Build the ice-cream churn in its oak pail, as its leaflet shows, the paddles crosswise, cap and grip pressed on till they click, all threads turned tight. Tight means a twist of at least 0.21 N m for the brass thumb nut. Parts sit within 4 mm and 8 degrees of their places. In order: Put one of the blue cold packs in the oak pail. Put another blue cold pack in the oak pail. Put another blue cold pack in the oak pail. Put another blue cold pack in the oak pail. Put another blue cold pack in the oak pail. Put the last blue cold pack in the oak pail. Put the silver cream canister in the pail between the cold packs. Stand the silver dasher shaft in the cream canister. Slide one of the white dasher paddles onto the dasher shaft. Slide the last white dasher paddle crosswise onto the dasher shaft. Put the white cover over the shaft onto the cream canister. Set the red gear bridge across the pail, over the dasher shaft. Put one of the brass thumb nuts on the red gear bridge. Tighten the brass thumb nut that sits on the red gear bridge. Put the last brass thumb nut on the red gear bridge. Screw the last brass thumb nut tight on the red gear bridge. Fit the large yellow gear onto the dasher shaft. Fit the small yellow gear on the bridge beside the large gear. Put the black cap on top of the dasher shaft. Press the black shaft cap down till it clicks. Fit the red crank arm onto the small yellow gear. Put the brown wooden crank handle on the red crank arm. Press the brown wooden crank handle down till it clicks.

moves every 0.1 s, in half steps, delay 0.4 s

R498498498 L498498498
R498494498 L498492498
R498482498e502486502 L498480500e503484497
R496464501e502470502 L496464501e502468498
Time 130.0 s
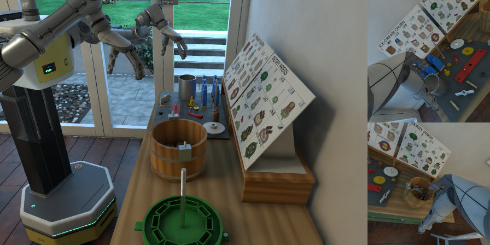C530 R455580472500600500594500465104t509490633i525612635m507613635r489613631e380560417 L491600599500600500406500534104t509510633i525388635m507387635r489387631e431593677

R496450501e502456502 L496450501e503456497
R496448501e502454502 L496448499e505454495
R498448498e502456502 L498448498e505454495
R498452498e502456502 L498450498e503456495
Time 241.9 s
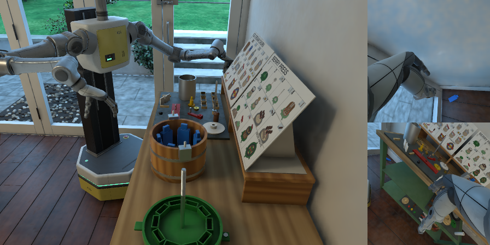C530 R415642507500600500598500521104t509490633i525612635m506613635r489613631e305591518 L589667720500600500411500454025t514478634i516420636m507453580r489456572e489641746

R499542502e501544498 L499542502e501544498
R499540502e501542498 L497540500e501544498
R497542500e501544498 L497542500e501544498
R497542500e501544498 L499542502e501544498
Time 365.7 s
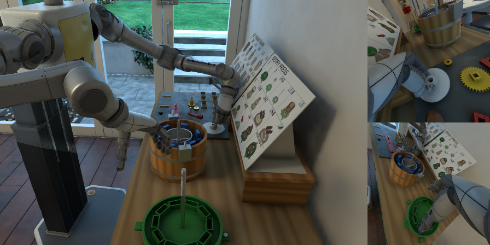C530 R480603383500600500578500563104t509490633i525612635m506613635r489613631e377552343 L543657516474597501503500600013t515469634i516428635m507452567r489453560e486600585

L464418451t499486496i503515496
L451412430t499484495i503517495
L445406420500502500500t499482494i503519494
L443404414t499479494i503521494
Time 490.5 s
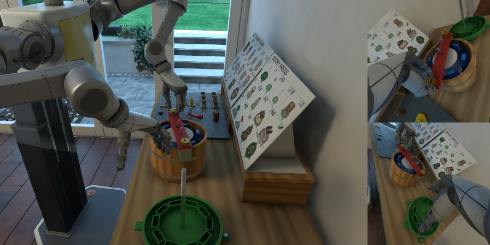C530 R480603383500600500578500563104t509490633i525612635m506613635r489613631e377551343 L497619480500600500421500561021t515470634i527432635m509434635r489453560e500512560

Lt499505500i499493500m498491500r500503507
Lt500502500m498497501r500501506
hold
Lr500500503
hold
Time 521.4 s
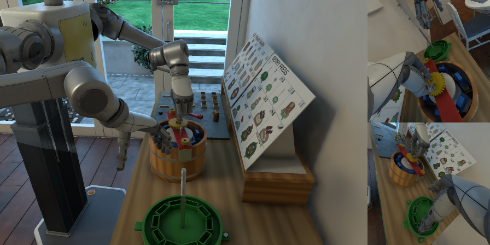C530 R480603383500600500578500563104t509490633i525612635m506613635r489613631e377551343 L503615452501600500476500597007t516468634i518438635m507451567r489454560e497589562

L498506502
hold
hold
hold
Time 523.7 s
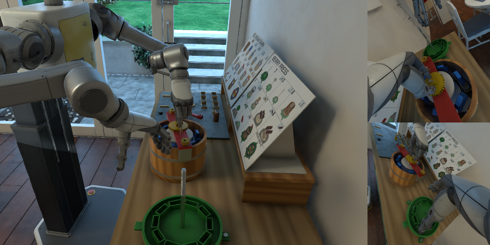C530 R480603383500600500578500563104t509490633i525612635m506613635r489613631e377551343 L503618453501600500475500597016t515473634i516431636m507451568r489454561e496590563

Lm500501504
L498484504i500501500m500500502
L498458504m500500502
L498444502t500502500i500498500m500499502
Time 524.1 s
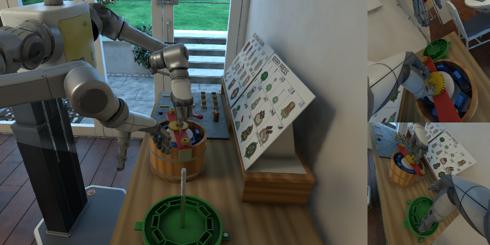C530 R480603383500600500578500563104t509490633i525612635m506613635r489613631e377551343 L503618453501600500475500597018t515473634i516425635m507453575r489457569e496590563

L498448502i500498500
L499464514
L503482532t500501500
L506498560
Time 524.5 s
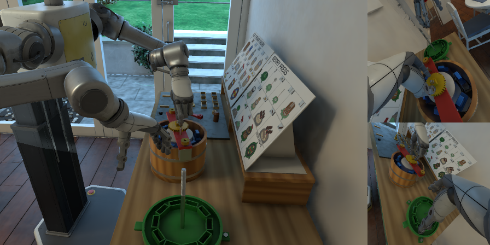C530 R480603383500600500578500563104t509490633i525612635m506613635r489613631e377551343 L503614453501600500475501597016t515472634i516426635m507454578r489457571e497588563

L509512588
L511524615
L513530629
L515532637
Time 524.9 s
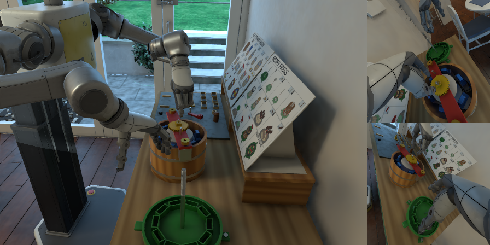C530 R480603382500600500578500563104t509490633i525612635m506613635r489613631e377551343 L503607454501600500475500597019t515474634i517424635m507453580r489457571e499584564

L515534639502500502500
L517532639
L517532637
L515532637
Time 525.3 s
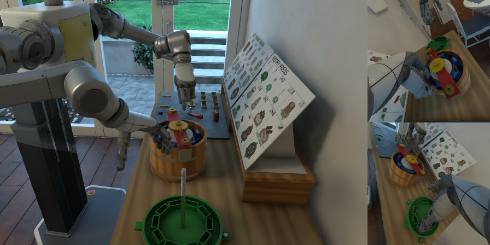C530 R480603383500600500578500563104t509490633i525612635m506613635r489613631e377551343 L506611477502600499475501597019t515474634i517424635m507453580r489457571e493586586

L515532639
L515532639
L517532637
L517532637500498502500
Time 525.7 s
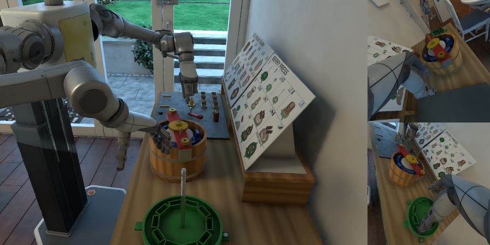C530 R480603383500600500578500563104t509490633i525612635m506613635r489613631e377552343 L510618505501600500475501597019t515474634i517424635m507453580r489457571e478583613

L515532637
L515532637
L515530635
L513528621
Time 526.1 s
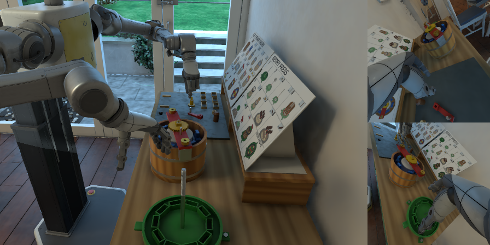C530 R480603383500600500578500563104t509490633i525612635m506613635r489613631e377552343 L513625534501600500476501597019t515474634i517424635m507453580r489457571e461574633

L512526601
L507530570
L503536536
L499532514
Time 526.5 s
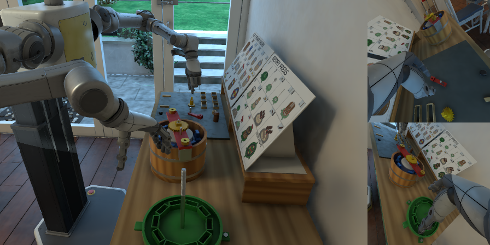C530 R480603383500600500578500563104t509490633i525612635m506613635r489613631e377551343 L516632563500600499475501597019t515474634i517424635m507453580r489457571e447563643

L498516502
L498502500
hold
hold
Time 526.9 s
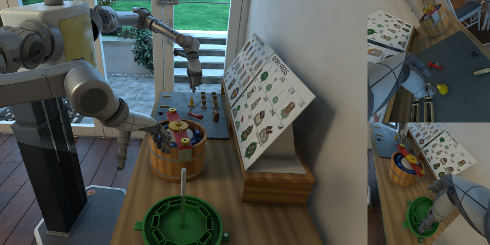C530 R480603383500600500578500563104t509490633i525612635m506613635r489613631e378551343 L518638578500600499475501597019t515474634i517424635m507453580r489457571e442561645

hold
hold
L498498498
hold
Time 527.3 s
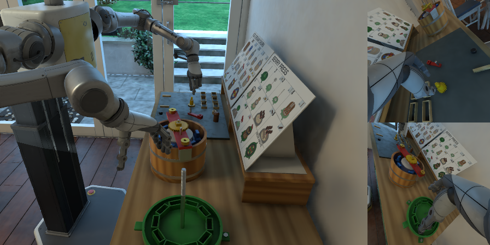C530 R480603383500600500578500563104t509490633i525612635m506613635r489613631e378551343 L518641579500600500475500597019t515474634i517424635m507453580r489457571e443563645

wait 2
L498524500
L498548500
L498556500
L498546500
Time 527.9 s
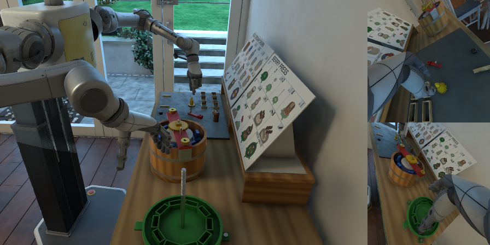C530 R480603383500600500578500563104t509490633i525612635m506613635r489613631e378551343 L518640578500600500475500597019t515474634i517424635m507453580r489457571e443563645

L498536500
L498526500
L498514500
hold
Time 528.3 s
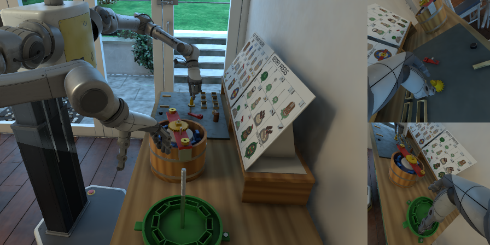C530 R480603383500600500578500563104t509490633i525612635m506613635r489613631e378551343 L518650578500600499475500597019t515474634i517424635m507453580r489457571e443568644

hold
Lt501498500i500501500
Lt501495500i500504500
Lt501495500
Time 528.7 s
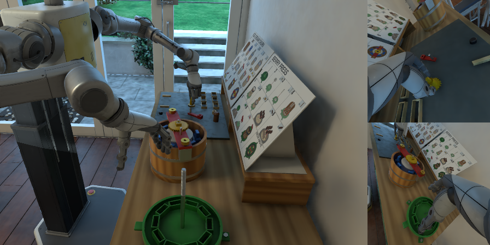C530 R480603383500600500578500563104t509490633i525612635m506613635r489613631e378551343 L518655578500600500475500597019t515474634i517424635m507453580r489457571e444572642

Lt501495500i500504500
Lt501496500i500504500
Lt501496500i500504500
Lt501496500i500504500
Lt500501500i500505500
Li500505500
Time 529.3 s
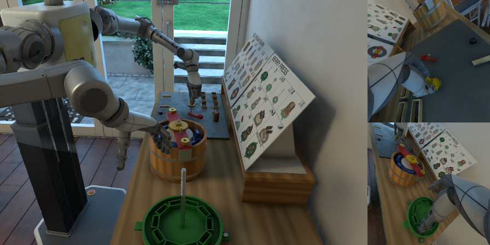C530 R480603383500600500578500563104t509490633i525612635m506613635r489613631e378551343 L518654578500600500475500597013t515469634i517427635m507453580r489457571e444572642

Lt500497499i500503499
Lt501490498i501506498m500500498r500500498
Lt501490498m500500496r500500497
Lt501492498i501507498r500500497
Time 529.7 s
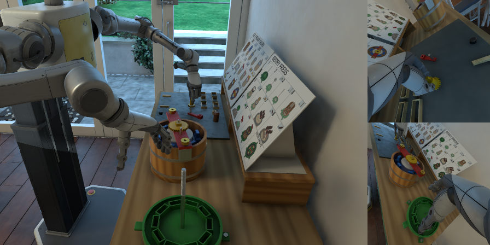C530 R480603383500600500578500563104t509490633i525612635m506613635r489613631e378551343 L518654578500600500475500597007t516466634i517431636m507453580r489457571e444572642

Lt500493498i501508498m500500497r500500497
Lt500493498m500500497r500500497
Lt500492498m500500497r500500497
Lt500491498i501508497m500500497r500499497
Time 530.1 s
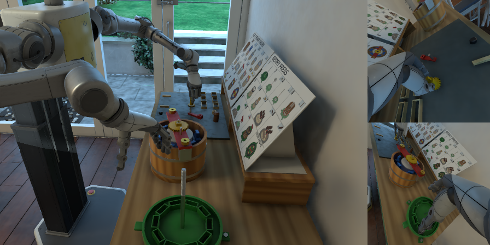C530 R480603383500600500578500563104t509490633i525612635m506613635r489613631e378551343 L518654578500600500475500597006t516465634i517433635m507453578r489457569e444572642

Lt500491497i501509497m500500497r500499497
Lt500490497m500500497r500499497
Lt500490497m500500497r500499497
Lt500490497m500500497
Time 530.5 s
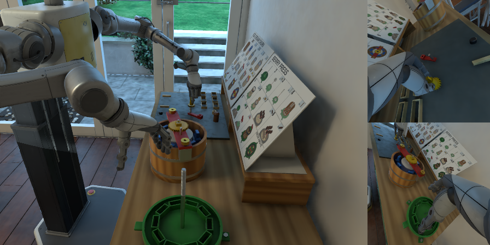C530 R480603383500600500578500563104t509490633i525612635m506613635r489613631e378551343 L518654578500600500475500597006t516465634i517434635m507453574r489457566e444572642

Lt500489497i501510497m500499497r500499499
Lt501489497i502510497r500498499
Lt501489497
Lt501489497i502511497
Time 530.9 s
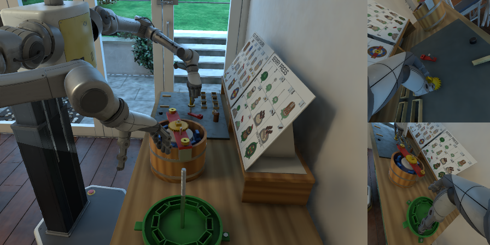C530 R480603383500600500578500563104t509490633i525612635m506613635r489613631e378551343 L518655578500600500475500597005t516465634i517434635m507453571r489455562e444572642

Lt500488497
L498494500t500488496i501512496
L498474498t500488497
L498454492t501487496
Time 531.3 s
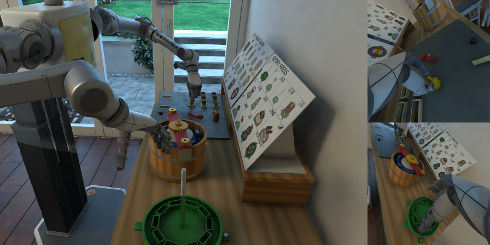C530 R480603383500600500578500563104t509490633i525612635m506613635r489613631e378551343 L518654578500600500475500597006t516465634i517434635m507452568r489453560e444572642

L495448468t500487496i502513496
L492452440t500486496
L488456409500502500500t501484495i503515495
L488454387t501484495
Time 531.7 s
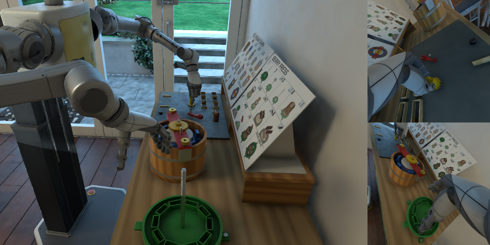C530 R480603383500600500578500563104t509490633i525612635m506613635r489613631e378551343 L518653578500600500475500597006t516464634i517434635m507452568r489453560e443571643

L487452375t501483495i503516494
L485452373t501483495
L485452373498502500500t501484495
L485452375t501483495
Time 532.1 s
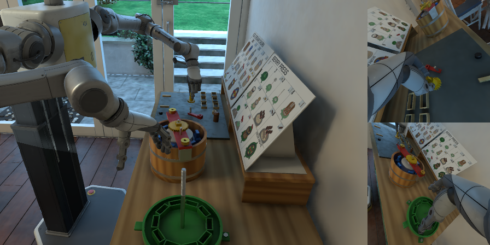C530 R480603383500600500578500563104t509490633i525612635m506613635r489613631e378551343 L517643567500600500475500597005t516464634i517434635m507452568r489453560e446569642

L487452375t501483495
L485452375500502500500t501483495
L485450373t501483494
L487452375498502500500t501483494
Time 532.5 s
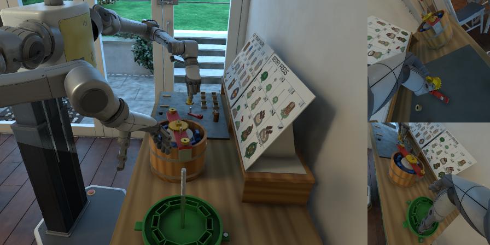C530 R480603383500600500578500563104t509490633i525612635m506613635r489613631e378551343 L515633540500600500476500597005t516464634i518434635m507452568r489453560e457576634

L487452375t501483494
L485452375t501484495
L485452377498502498500t501484495
L485450377t501484495
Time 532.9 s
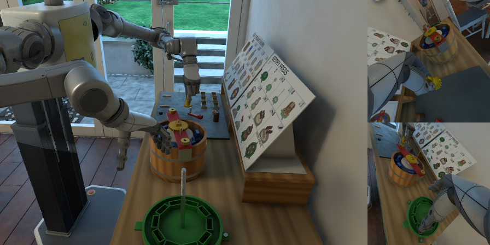C530 R480603383500600500578500563104t509490633i525612635m506613635r489613631e378551343 L512623514500600501477499597005t516464634i518434635m507452568r489453560e474583618

L485450377t501483495
L485452375498502500500t501483495
L485452377t501483495
L487454383t501483494
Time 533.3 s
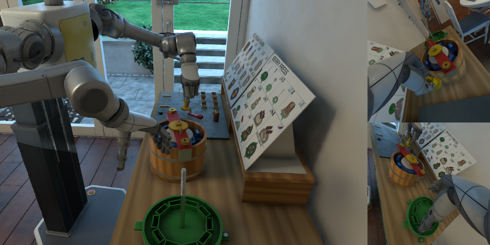C530 R480603383500600500578500563104t509490633i525612635m506613635r489613631e377551343 L510614487500600500478500598005t516464634i518434635m507452568r489453560e489585596

L488460397t501483494
L489470416t501483494
L494494444498502498500t501483495
L497520468t501483495
